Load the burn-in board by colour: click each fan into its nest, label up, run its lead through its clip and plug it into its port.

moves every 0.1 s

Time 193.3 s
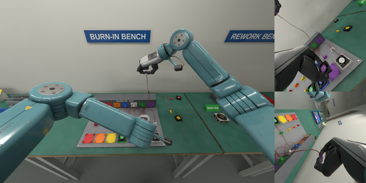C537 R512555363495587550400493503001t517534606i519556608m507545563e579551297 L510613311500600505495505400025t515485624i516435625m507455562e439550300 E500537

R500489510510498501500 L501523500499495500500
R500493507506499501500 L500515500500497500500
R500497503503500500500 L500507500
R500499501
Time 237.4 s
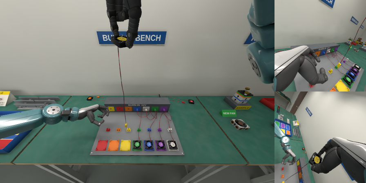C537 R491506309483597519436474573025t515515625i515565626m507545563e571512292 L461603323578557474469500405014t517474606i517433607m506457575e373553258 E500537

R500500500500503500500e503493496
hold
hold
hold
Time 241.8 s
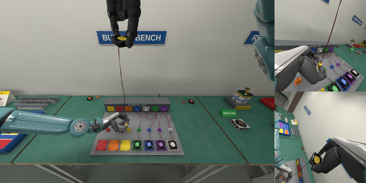C537 R491506309484597520438474574025t515515625i515565626m507545563e572510291 L489609317582556484479502402002t518467607i519443608m506457575e388546279 E500537

Lt500498498i500502498m500500499
Lt500495496i501505496m500500497
Lt501492495i502508495
Lt501494497m500500497
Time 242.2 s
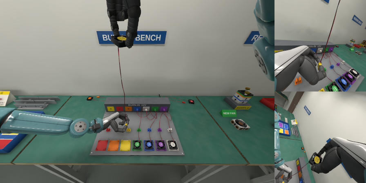C537 R491506309484597520438474574025t515515625i515565626m507545563e572510291 L489609317582556484479502402001t518465605i519443607m506457572e388546279 E500537

Lt500493497i501509496m500500497
Lm500500497
Lm500500497
Lt501493497m500500497
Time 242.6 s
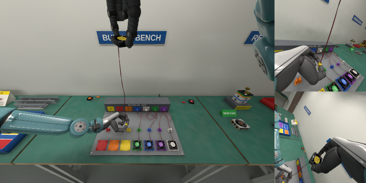C537 R491506309484597520438474574025t515515625i515565626m507545563e572510291 L489609317582556484479502402000t517465605i518444608m507456569e388546279 E500537

hold
Lm500500497
R500503499500501500500 L500498502501502502500
R501508499 L500495504501503504500m500500497
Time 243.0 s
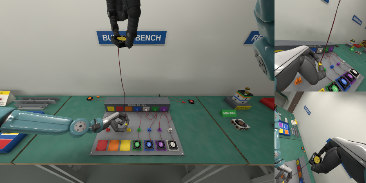C537 R491507309484597520439474575025t515515625i515565626m507545563e572510291 L489609317581557483478503402000t518465606i518444608m507456565e388546279 E500537

R502516499499503500500 L499490507502506507500
R502523499499504499500 L499486509503508510500
R502530499499505499500 L499482512504510512500m500498499
R502534498498506499500 L498480513505512513500
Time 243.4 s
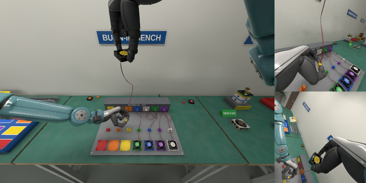C537 R492516309486597520443476578025t515515625i515565626m507545563e574514292 L488604320571567478467503406001t518465606i518444608m507456563e392534282 E500537

R502535498498506499500 L498479514506513514500
R502536498498506498500 L498479514507512514500
R503536497498506498500 L499479513508512514500e512476501
R503536497498506499500 L499480513508512514500e509486501
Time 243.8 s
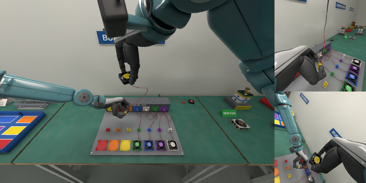C537 R493531308489598518450479584025t515515625i515565626m507545563e575521294 L487595326551582474450504414001t518465606i518444608m507455563e398521283 E500537

R502536498498507499500 L498480513509512513500e507491501
R502536498498507499500e501512503 L498480513510512512500
R502535497498506499500 L498480513510512512500
R502536497498506499500 L499480512510512511500
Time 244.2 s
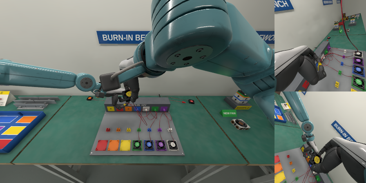C537 R494547306492598516458482589025t515515625i515565626m507545563e576527296 L485587332530593480435505425001t518465606i518444608m507455563e402516283 E500537

R502536498498506499500 L499480512511512510500
R501536498498506499500 L499480512512512510500
R499535498498506499500e497512503 L501480511512512510500
R497535497498506499500e494501501 L503481511512512509500
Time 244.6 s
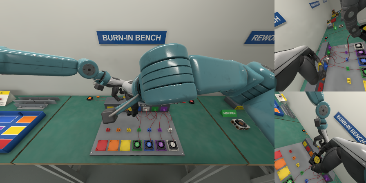C537 R495562305495599514466485593025t515515625i515565626m507545563e575533297 L484579337513599492421505438001t518465606i518444608m507455563e405513284 E500537

R495535497498506499500e491504502 L504481511513512508500
R493535498498506499500e486510503 L504482511513512508500
R492536497498506500500e484506502 L504481512514512507500
R492535497498507500500e486505503 L504482511514512506500
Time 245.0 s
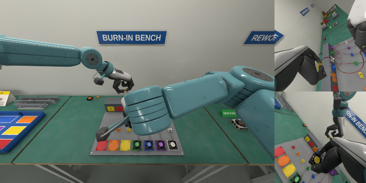C537 R492578304497599511474488596025t515515625i515565626m507545563e570536298 L485571343501599510411506455001t518465606i518444608m507455563e408510284 E500537

R492535498498507500500e482511502 L504481511514511506500
R492535498498506499500 L503482511514511505500
R492535497498506499500 L504481511515512504500t500494498i502509494
R492535497498506500500 L503482511515512504500
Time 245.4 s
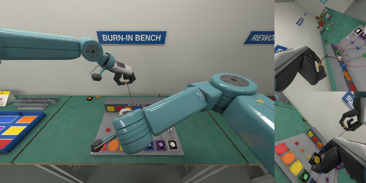C537 R489593303499600508484491598025t515515625i515565626m507545563e562542299 L487563349498595531404507472001t518465606i519444608m507455563e409509284 E500537

R492535497498506500500 L503482511515511503500
R492535498498506500500 L502483511515511502500
R493535498499506500500e486520498 L502485510513510501500
R495535499499506500500e488519497 L501487508511509501500
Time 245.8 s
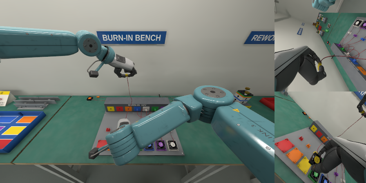C537 R485608302500600506493494600025t515515625i515565626m507545563e556552299 L488555354501586551401507490002t518466606i519444608m507455563e408510284 E500537

R498531499498506500500e492518497 L501490506509506500500
R499526500498505500500e495516497 L501494504506504500500
R500519500499503500500e497511498 L501497502
R500511500
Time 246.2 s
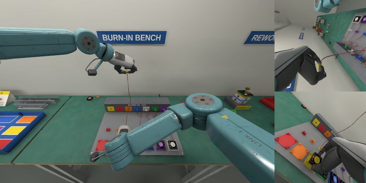C537 R485619302500600504500496600025t515515625i515565626m507545563e553558298 L489552356505581559400508497002t518466606i519444608m507455563e407511284 E500537

R500505500500501500500
hold
R500500500
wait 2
R501502501
